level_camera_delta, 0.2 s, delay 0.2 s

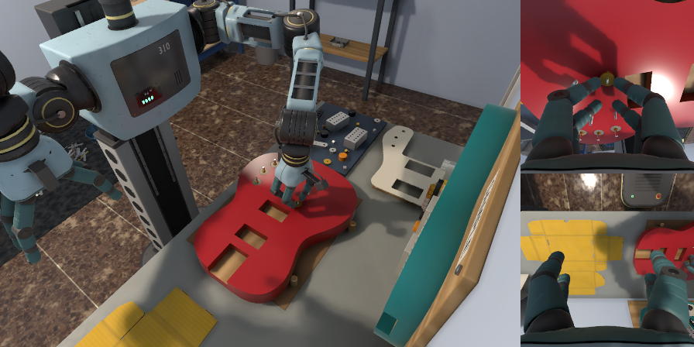R -305 363 297, 0 100 0, 60 0 80, 112, tips 19 -66 131, 19 66 131, -19 66 131, -19 -66 131. L 33 618 538, -5 100 7, -76 0 -65, 15, tips 19 16 131, 19 -16 131, -19 -15 131, -19 15 131. Base. Camera 684, -5 71 71, 100 7 0

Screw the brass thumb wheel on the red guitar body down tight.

R500500500t500500500i500500500m500500500r500500500 L494500482500375500499t500500500i500501500m500500500r500500500 B500500500
